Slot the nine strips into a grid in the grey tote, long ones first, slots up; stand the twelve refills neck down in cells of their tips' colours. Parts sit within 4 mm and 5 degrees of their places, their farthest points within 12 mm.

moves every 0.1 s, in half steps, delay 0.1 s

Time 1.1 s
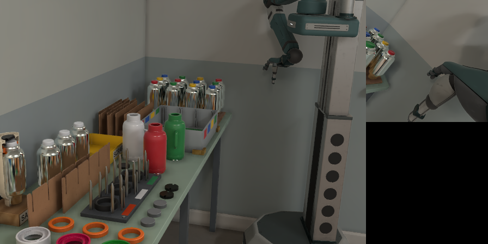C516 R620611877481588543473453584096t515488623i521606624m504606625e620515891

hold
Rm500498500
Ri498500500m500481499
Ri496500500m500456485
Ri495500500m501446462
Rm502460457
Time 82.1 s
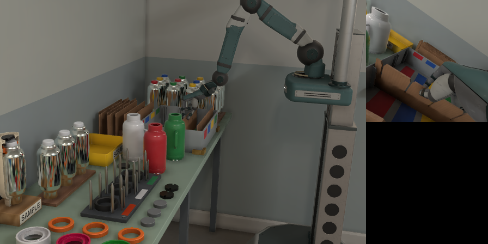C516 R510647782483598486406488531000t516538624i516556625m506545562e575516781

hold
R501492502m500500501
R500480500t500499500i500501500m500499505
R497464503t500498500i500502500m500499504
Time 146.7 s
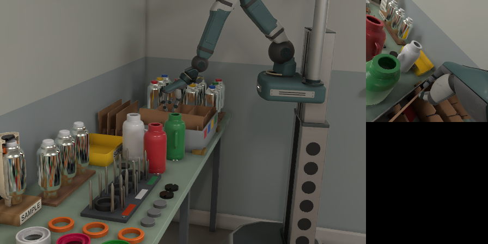C516 R491631754494600495401493490005t515533625i515562626m507544574e559500769

R503490501
R496478501i500499500
R476474505502500499500i500498499
R457480510503500497500
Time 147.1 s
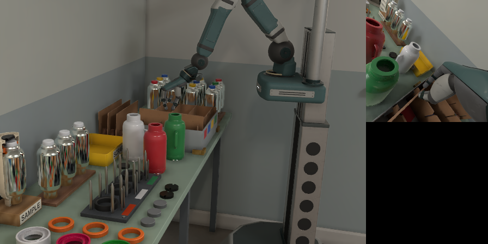C516 R490627754494600495401494490004t515533625i515561626m507544574e561499770

R441490514503500497500
R435500516504500499500
R445508514504500499500
R461514510
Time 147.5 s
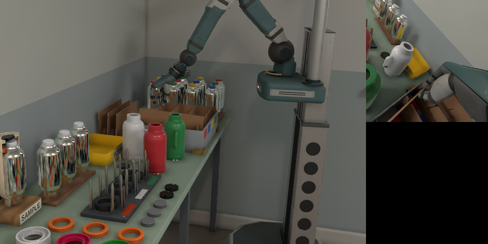C516 R477627757497600498401497489004t515533625i516560626m507544574e556503771

R481518507
R495518504
R501514504
R503510507502500499500
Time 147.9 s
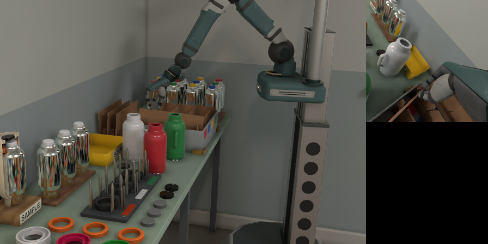C516 R474630758496600499401496490003t515533625i516560625m507544574e553505771

R503508507502500499500
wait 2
R503510503
R503514503
R504518505
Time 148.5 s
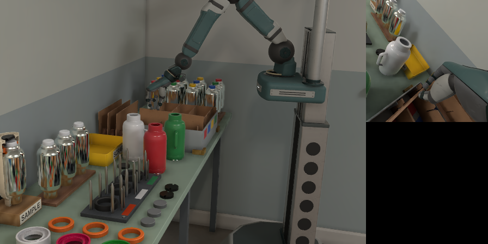C516 R474630758496600499401496489003t515533625i516559625m507544574e553506771

R504522505i500502501
R504526505
R505532507i499504501
R506534504t500500499
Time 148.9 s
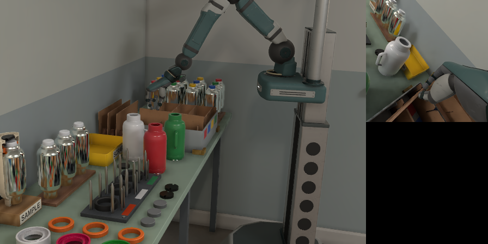C516 R474630759494600499401494489003t515533625i516558625m507544574e552506771

R497498499500500500500
R492484496i499504501
Ri500501500
Ri500499500
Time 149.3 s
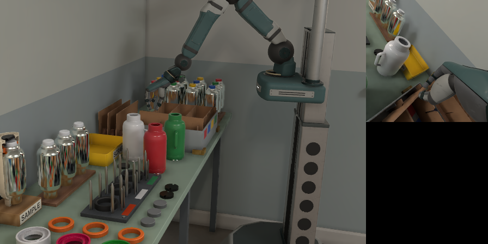C516 R474631759494600499401494489005t515533624i515562626m507544574e553506771

Ri500498500
Rt500500501
R502494499
R503484501
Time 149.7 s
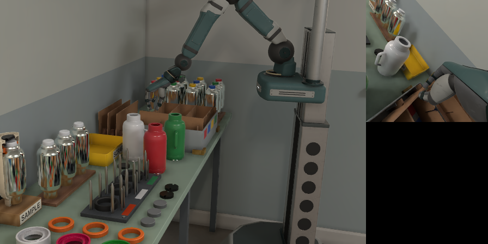C516 R474631759494600499401494489004t515533624i515560626m507544574e553506771

R512480498
R535486491497500499500
R555496488497500497500
R563500487497500497500
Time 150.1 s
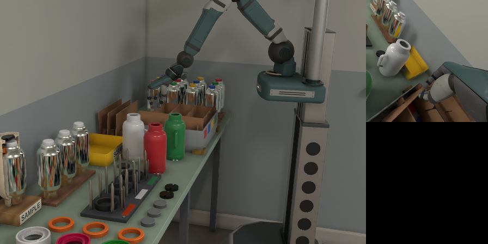C516 R479627757495600498401495490004t515533625i515560626m507544574e558502771

R561504486497500497500
R553510487497500497500
R537514490497500499500
R519518495
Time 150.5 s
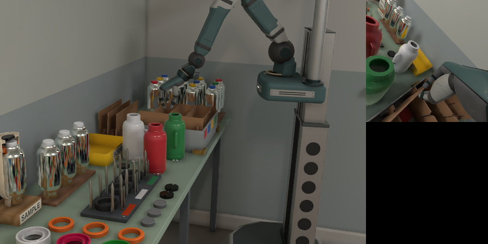C516 R491629755497600496401496490004t515533625i515560626m507544574e561499770

R506520498
R500516500
R500510500
R501506502
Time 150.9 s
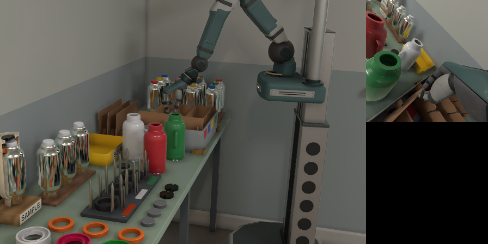C516 R493632754497600495401496490004t515533625i515560626m507544574e559501769

hold
hold
hold
R500502500
R500506500
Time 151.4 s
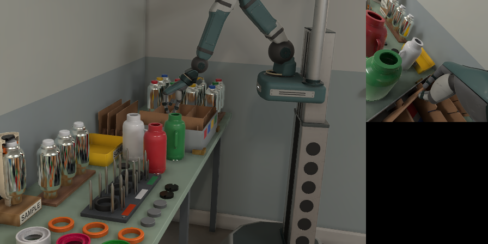C516 R493633755497600495401496490004t515533625i515560626m507544574e558501769

R500510500
R500512500
R503514501i500501500
R503518501t501500499
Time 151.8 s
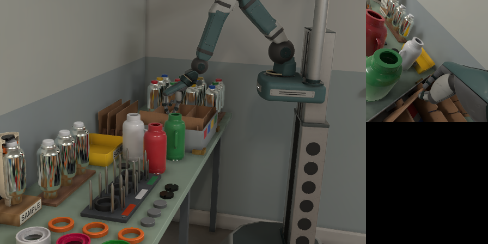C516 R492634755496600495401495490003t514533625i516559625m507544574e557502769

R501518502
R502516499
R500512500
R500510500
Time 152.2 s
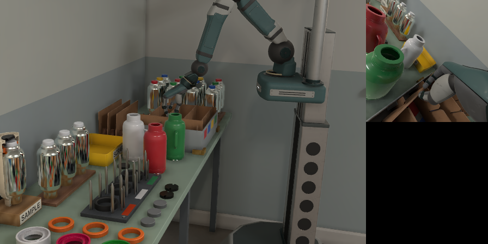C516 R493637755497600496401496490004t515533624i516560625m507544574e555504769

R500510500
R500510500t500500501
R500514500
R500518500
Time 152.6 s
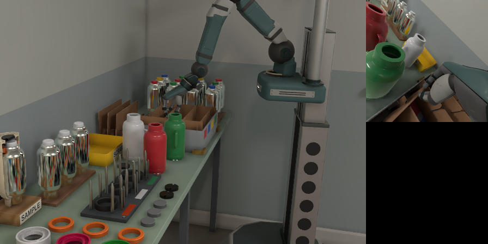C516 R493638755497600495401496490003t516534624i516560626m507544574e553506769

R498516501
R503514501
R503518501
R503522501i500503501
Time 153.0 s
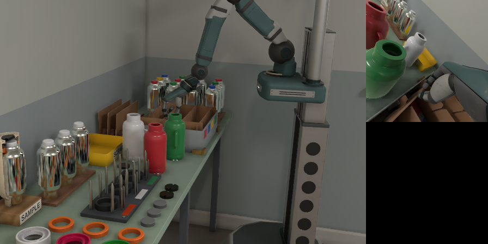C516 R493640755496600495401495490003t515533625i516559625m507544574e552507768

R498516501
R502512499i499503501
R502514499
Rt500500499i499504501
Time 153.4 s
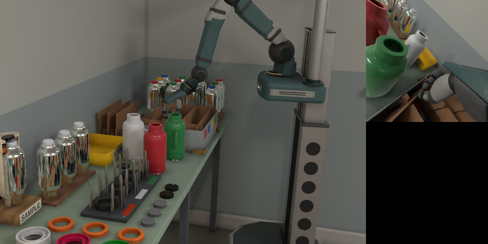C516 R492642755495600495401495490003t515533625i516558625m507544574e551508768

R500502500499500498500i499505501
hold
Ri499505501
hold
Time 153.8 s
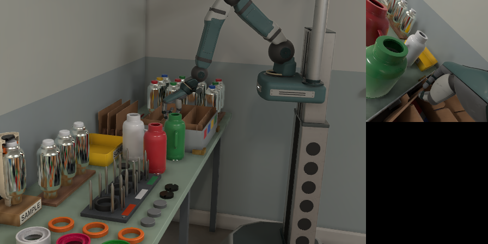C516 R492642755496600495401495490004t515533624i516560625m507544574e551508768

R500502500
hold
R500498500i500501500
R502488499t501508498i502492498m500500499
R497474503t502519494i504480493m500500497
R489458515500504500500t503527488i505472487
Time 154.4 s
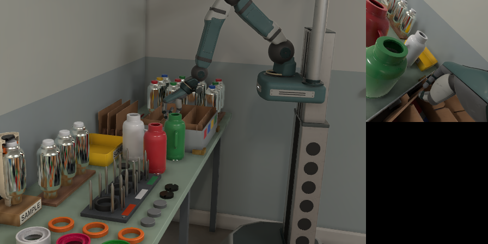C516 R493641755496600495401496490000t516537623i517556624m507544573e553506769

R477458530500508500500t499494502i498506502m500500501
R458476552501512502500t499495502i498505502m500500501
R443492570501516502500t500493502i499508502m500500502
R438500579499518503500i499505501
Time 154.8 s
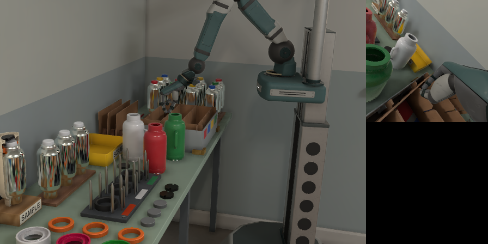C516 R486634763495600496400495497000t515538623i516555625m507544573e554504774

R438500581498520505500
R438500581498520505500
R438502581500518504500
R437502583500518504500
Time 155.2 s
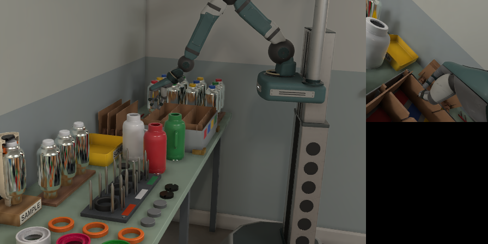C516 R472634780492600495401492512002t515535624i516559625m507544574e549509782

R439500583497518503500
R438500581498518505500
R438500581498518505500
R437502577498516505500
